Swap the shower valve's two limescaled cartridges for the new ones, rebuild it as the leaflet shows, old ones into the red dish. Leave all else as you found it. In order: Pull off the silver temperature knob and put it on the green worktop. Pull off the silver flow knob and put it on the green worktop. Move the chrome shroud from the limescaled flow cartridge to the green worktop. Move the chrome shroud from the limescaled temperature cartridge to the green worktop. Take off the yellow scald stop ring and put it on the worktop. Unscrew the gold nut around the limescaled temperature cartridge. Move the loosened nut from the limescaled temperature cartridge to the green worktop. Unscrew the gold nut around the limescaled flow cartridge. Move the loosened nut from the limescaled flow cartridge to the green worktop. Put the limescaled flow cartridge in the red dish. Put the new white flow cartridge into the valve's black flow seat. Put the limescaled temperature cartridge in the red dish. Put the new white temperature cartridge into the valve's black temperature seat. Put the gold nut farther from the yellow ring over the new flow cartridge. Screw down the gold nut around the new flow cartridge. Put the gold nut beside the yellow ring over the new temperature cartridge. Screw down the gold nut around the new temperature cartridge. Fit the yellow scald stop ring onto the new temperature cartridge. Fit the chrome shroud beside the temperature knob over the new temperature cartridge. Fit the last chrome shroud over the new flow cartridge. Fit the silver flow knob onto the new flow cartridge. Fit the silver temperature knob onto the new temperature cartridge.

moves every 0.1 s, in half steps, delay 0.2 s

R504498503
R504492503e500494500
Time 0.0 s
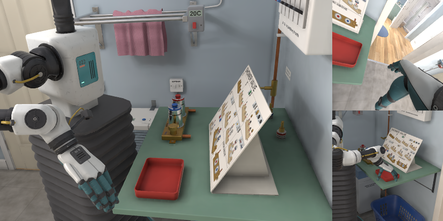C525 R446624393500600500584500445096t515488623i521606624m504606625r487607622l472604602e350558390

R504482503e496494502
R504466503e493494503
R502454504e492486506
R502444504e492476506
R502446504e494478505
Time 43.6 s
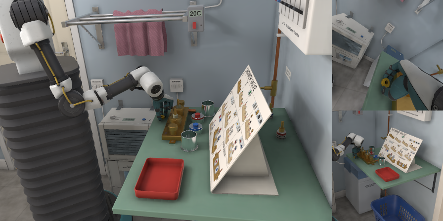C525 R484646543500600500536500593021t515526624i524562625m506562626r490543556l478541551e402603498

R501456502500500500500t500476500i500524500m500526499r500500504l501497503
R501426502500518500500t500483500r500499504l501498505
R498406501500544500500t500492500m501511500r500497504l500499503
R499394503500564500500r500497504l500500502
R501388502500570500500r500499504l500501503
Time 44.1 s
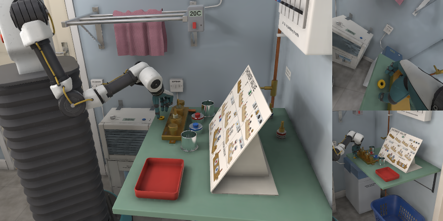C525 R484640543500600500537500593057t515509624i524581626m506582625r490543559l479539553e402603497

R507386501498566501500m500499500r500501503
R513386500498560501500r500500502l500500503
R523398498498552501500r500500502
R531420496498544501500
R539456494498538501500l501500501
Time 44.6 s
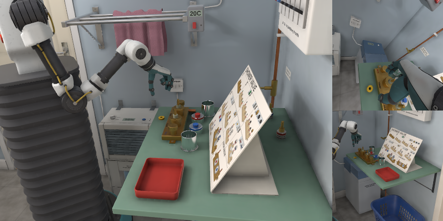C525 R485611543500600500582499557066t515506624i524587625m507588625r490541565l478540558e402604511

R549496492500538500500
R554540492500542500500
R556570491499548498500
R543584492497544499500
R527582496497534499500
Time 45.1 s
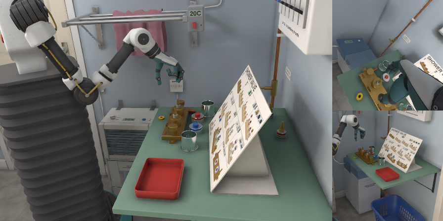C525 R496604540500600501597500523066t515506624i524587625m506588625r490540566l479539560e410600520

R513574498499520498500
R503568501
R498552501
R496526502
hold
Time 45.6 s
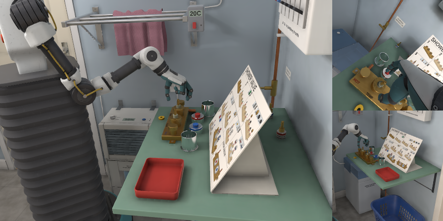C525 R504624539500600500600500498066t515506624i524587625m506587625r490540566l479539560e406601521

hold
hold
hold
R498512501t500505500i500494500m500495500
R500524500
R498528501t500505500i500494500m500495500
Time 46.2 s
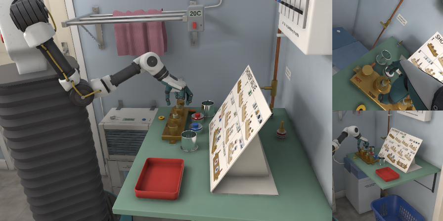C525 R503628539500600500600500499066t515506624i524587625m506587625r490540566l479539560e405602520

R498522501t500505500i500495500m500495500
R498512501i500495500m500495500
Rt500504500i500495500m500495500
Rt500504500i500495500m500495500
Rt500504500i500501500m500495500
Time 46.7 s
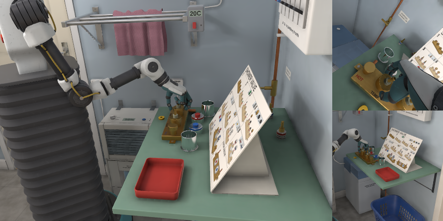C525 R504634539500600500600500499050t515513624i524578625m506579625r490540566l479539560e404602519

Rt500501500i500499500m500499500
Rt501513498i499493499m500494498r500500498l500500498
Rt502526494i498487498m499488496r500500497
R496496502500498500500t503534490i498483496m499483494r500500497l501500497
R498496501500484500500t503533491r500500497
R498496501500466500500t503533490i498481496m500482494r500500497l501500497
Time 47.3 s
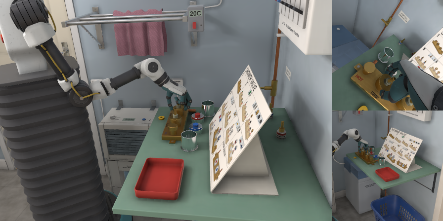C525 R504634539500600500600500499044t515517624i524576625m506576625r490540565l479539558e404602519

R498496501500434500500r500500497
R498496501500406500500t502534490r500500497l500500498
R498496501500390500500r500500497l500500498
R498496501500386500500
R498496501501386502500m500483495r500501498l500501498
